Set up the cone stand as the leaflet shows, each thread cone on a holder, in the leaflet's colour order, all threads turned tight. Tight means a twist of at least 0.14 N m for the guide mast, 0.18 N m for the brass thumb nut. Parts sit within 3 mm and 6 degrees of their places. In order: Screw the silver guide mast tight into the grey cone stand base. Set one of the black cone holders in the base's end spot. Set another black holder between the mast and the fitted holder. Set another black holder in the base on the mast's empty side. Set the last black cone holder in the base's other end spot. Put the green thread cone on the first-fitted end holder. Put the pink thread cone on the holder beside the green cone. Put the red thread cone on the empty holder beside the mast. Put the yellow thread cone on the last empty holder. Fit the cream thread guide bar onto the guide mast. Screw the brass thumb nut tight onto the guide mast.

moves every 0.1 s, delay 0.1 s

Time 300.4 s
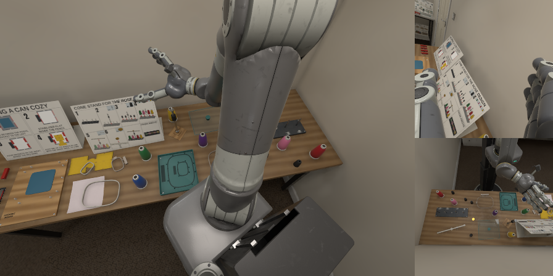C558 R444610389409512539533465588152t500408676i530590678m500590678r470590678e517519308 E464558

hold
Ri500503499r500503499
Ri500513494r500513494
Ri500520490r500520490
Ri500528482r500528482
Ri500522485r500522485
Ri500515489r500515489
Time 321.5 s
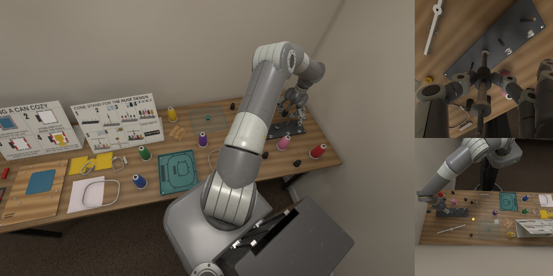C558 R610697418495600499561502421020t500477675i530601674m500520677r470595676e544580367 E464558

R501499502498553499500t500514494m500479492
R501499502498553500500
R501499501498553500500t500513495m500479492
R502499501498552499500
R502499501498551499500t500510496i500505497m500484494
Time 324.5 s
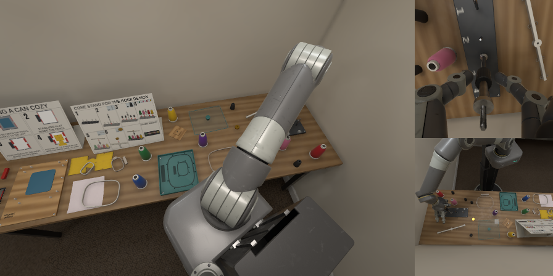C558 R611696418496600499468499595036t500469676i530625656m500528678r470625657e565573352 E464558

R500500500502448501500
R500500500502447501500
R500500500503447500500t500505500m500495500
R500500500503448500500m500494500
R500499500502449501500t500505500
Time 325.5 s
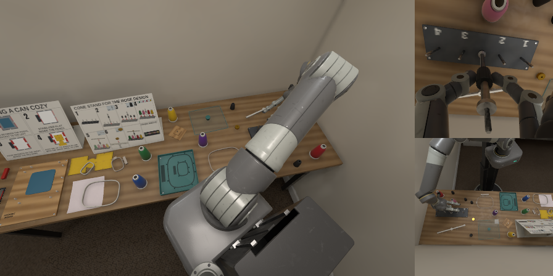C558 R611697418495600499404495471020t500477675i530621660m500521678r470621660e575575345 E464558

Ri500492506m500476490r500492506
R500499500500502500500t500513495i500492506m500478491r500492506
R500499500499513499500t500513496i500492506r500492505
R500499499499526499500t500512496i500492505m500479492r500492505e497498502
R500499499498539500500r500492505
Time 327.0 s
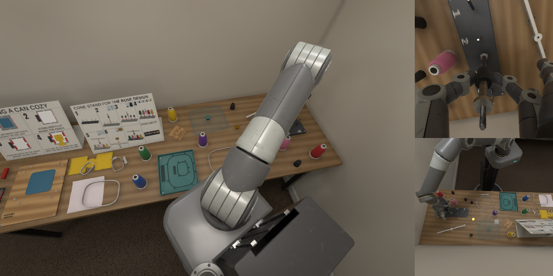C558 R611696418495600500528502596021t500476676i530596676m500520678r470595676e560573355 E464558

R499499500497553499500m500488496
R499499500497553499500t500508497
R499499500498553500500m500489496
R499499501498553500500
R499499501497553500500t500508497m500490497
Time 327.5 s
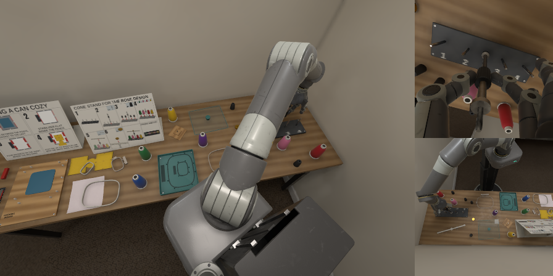C558 R611696418496600499597504524021t500476676i530594677m500520677r470594676e552575361 E464558

R499499501497553500500t500509497m500489497
R499499501498552499500
R500499501498553499500
R500500501498553500500
R500500501498553500500t500507497m500489496
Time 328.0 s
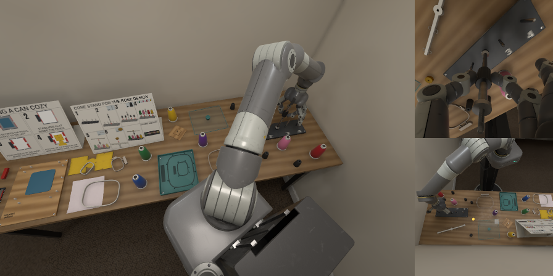C558 R611696418496600499569502428021t500477676i530594677m500521678r470594676e544580367 E464558

R500500500497553499500t500505498m500490497
R500500501497553499500i500501500m500492497
R501500501498553500500i500502499r500501500
R501500500498553500500t500504499m500491497
R500500499498551499500m500491497
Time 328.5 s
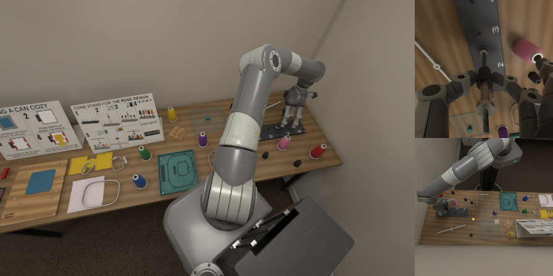C558 R611696419495600499473498404022t500478675i530595676m500522679r470595676e537587371 E464558

R500500500498542499500t500501500i500499500m500497499r500499500
R500500500498530500500t500499500m500501500
R500500500500504500500t500497500m500502500
R500500499501479500500t500496500m500503500
R500500499501461500500t500495500m500504500
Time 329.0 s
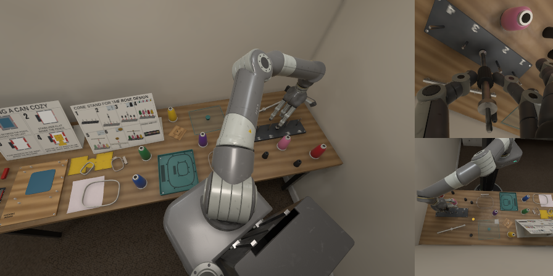C558 R611696418496600500433497426025t500476676i530594676m500524679r470594676e535589372 E464558

R500500500502451500500t500495500i500513494m500505499r500514493
R500500500503447501500t500496500i500517491m500503499r500520489
R500500499502447501500t500497500i500520488r500517490
R500499500502447500500i500516489r500515490
R499499500503447501500i500513490r500512491
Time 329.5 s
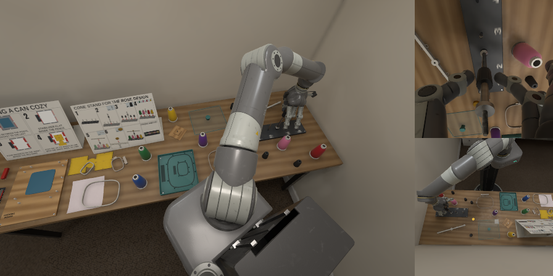C558 R611696418496600499523500403035t500470676i530612667m500529678r470612666e542582368 E464558

R499500499502447501500i500510493
R500499499502447500500r500506495
R500499500503447501500
R500499500503447501500i500502499
R500500499502448500500r500501499
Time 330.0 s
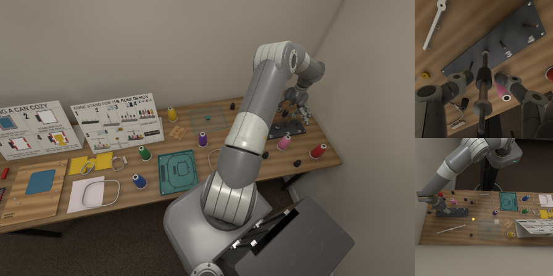C558 R611696418496600499598504481036t500470676i530624657m500529678r470624658e550576363 E464558

R499500500502448500500
R500500500502447501500
R500500499502447501500
R501499499503447501500
R500499500502448501500
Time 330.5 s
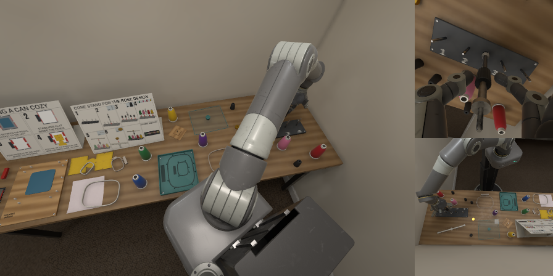C558 R610696418496600499565503576036t500470676i530625657m500529678r470624657e558573357 E464558

R500500500502448500500
R500500500502448500500
R500500499502447501500
R500500500503447501500
R500500500503447501500
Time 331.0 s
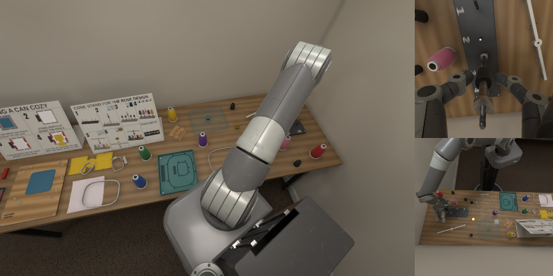C558 R611696418496600499468499595036t500470676i530625657m500529678r470624657e565572352 E464558

R500499500502447500500
R500500500502448500500
R500500500502447501500t500504500m500496500
R501500500502447501500
R500500500503449500500t500505500m500496500
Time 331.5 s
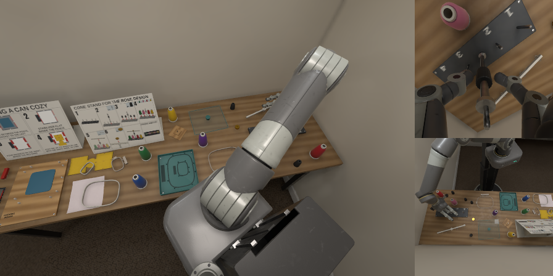C558 R611696418496600499405496530033t500471676i530625657m500527678r470624657e572574347 E464558

R499500500502458500500t500504500m500496500
R500499500501469500500t500504500m500496500
R500500500501484501500t500501500m500499500
R500500500500496500500t500507498i500497502m500489496r500497502
R500500500500500500500t500516494i500494505m500475490r500493506
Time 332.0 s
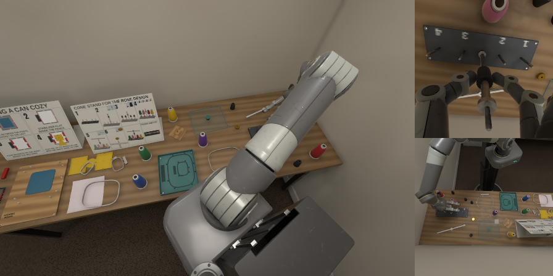C558 R611696418496600499404496471024t500476675i530624657m500523678r470624657e575574345 E464558

Rt500524490i500493506m500464483r500493506
Rt500522490i500492506m500467484r500492506
Rt500521491i500492506m500468485r500492506
Rt500519492i500492506m500471487r500492506
Rt500518493i500492505m500472488r500492505
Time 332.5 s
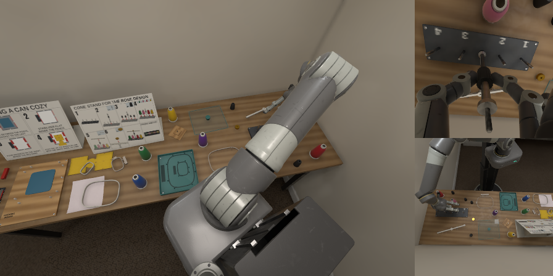C558 R611696418495600499404495471019t500478675i530613666m500521677r470613666e575574345 E464558

R500498500t500517493i500492505m500473488r500492505
Rt500516494i500492505m500473489r500492505
Ri500492505m500474489r500492505
Ri500492505r500492504
Rt500516494i500494503m500475490r500494503
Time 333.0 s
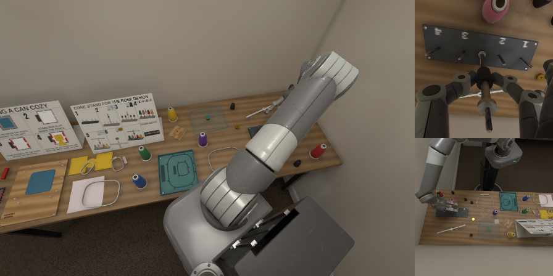C558 R611696418495600499404495471020t500478675i530602673m500521677r470602673e575574344 E464558

R500498500500507500500t500515494m500476490r500495502
R500498500499519500500r500496502
R500499500498532499500i500498501m500477491
R500499500498545499500e493497505
R500499500498552499500
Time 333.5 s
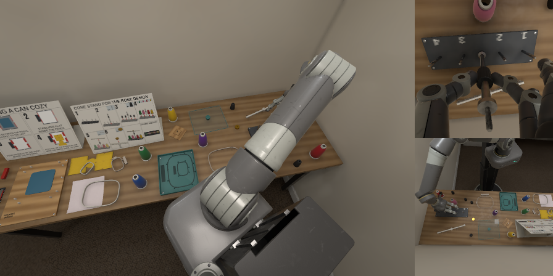C558 R611696418496600499402496519020t500478675i530596676m500521677r470595676e573574346 E464558

R500499500498553500500
R500499500498553500500
R500499500497553499500
R499499500497553499500
R499499500497553499500
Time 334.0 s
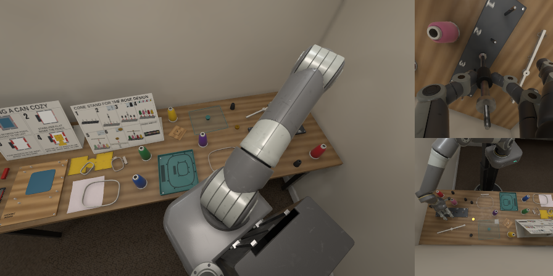C558 R611696418496600499467499594020t500478675i530596676m500520677r470594677e566572351 E464558

R500499500497553500500t500514495i500499500m500479492
R500499500497553500500
R499499500497553499500t500514495m500480493
R499499500497553499500t500514495m500482493
R499499500498553500500t500513495m500483494
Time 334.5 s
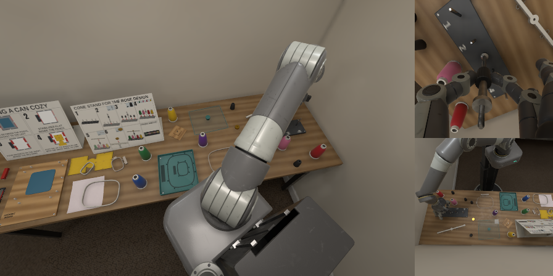C558 R611696418496600499565503576020t500477676i530595676m500520677r470594677e558573357 E464558

R499499500498553500500m500484494
R499499500497553500500t500512496m500485495
R499499501497553500500m500486495
R499499501498553500500
R499499501498553500500t500511496
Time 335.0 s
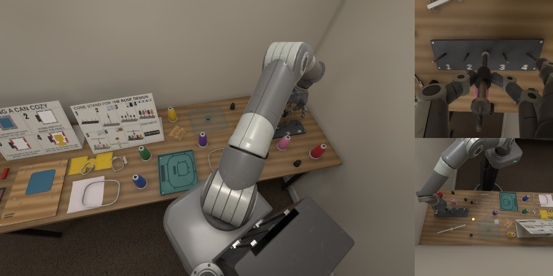C558 R611696418496600499600504492020t500476676i530595676m500520677r470594677e550576363 E464558

R499499501498553500500m500487496
R500499501498553500500
R500499501497552500500
R500499501497552499500m500487496
R500499501498553499500t500510496m500488496
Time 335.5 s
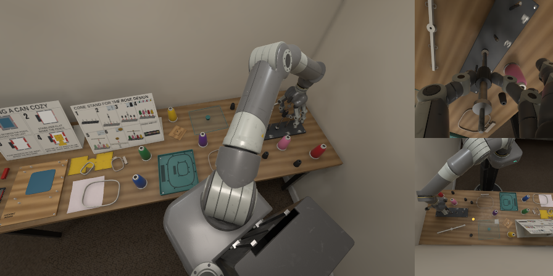C558 R610696418495600499544501410021t500477676i530595676m500521678r470594677e542582368 E464558

R501499501498553499500t500509497
R501500500498553500500t500507497m500488496
R501500500498553500500m500489496
R501499500498548500500t500503499m500494498
R500499500498538499500t500499500m500499500
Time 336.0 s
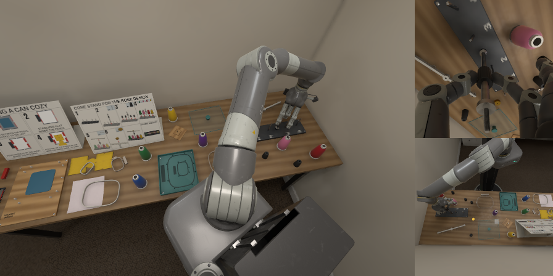C558 R611696419495600499439497421021t500478675i530595676m500522678r470594677e536589372 E464558

Rt500498500m500501500
R500500499500492500500t500497500m500502500
R501500499501471500500t500496500m500503499
R500501499502458501500t500494500i500509496m500505499r500509496
R499500499502452501500i500517491r500517491
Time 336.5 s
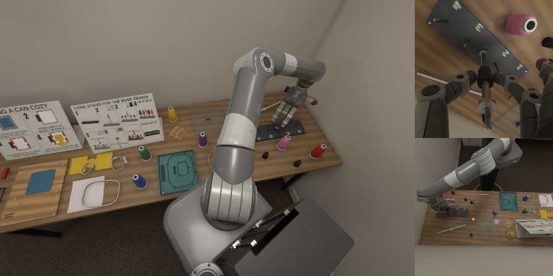C558 R611696419496600499450497413028t500475676i530595676m500526678r470595677e537587371 E464558

R500500499502450500500t500496500i500520488m500502500r500523486
R500499500502450500500i500519487r500519487
R500500500502450501500i500513490r500512491
R500499500503450501500i500509492r500508493
R499500499503450501500i500505495
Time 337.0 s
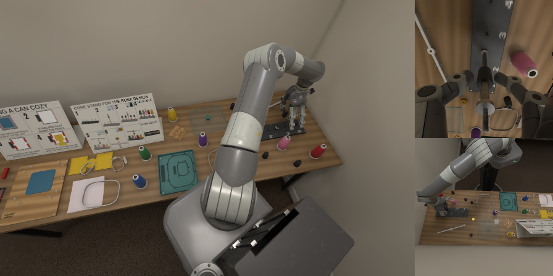C558 R611696418496600499553502415035t500470676i530621660m500528678r470621660e544580367 E464558

R499499499502450500500r500504497
R500500500502450500500
R500499500502451501500i500501499
R500500499502451501500i500501500
R500499500502451501500
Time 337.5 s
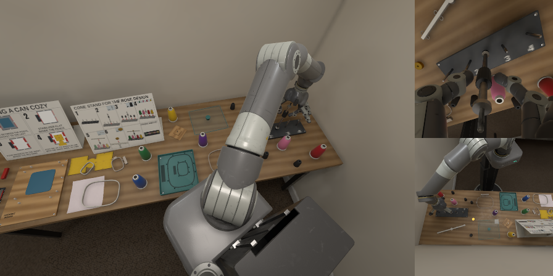C558 R610696418496600499600504497035t500470676i530625656m500528678r470625657e551576362 E464558

R500499500502450501500
R500500500503450500500
R500500499503451500500
R500499499502451501500
R500500500502451501500
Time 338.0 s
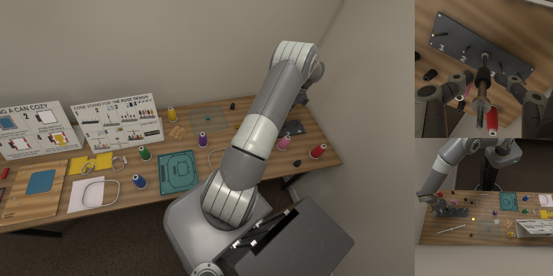C558 R611696418496600499558503581035t500470676i530625657m500528678r470625657e559573357 E464558

R500500500502450500500
R500500499502450500500
R500500500502450501500t500505500m500496500
R501500500502451501500
R501500500502456500500m500496500
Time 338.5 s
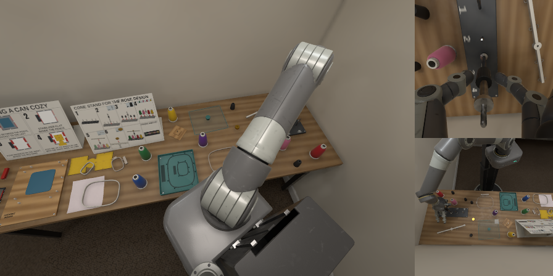C558 R611696418495600499465499594030t500473676i530625657m500526678r470625657e566573352 E464558

R500500500502465500500t500505500m500496500
R499499500501478500500m500496500
R500500500500491500500t500503499m500496499r500499501
Rt500510496i500497503m500485494r500496504
Rt500518493i500493506m500472488r500493506
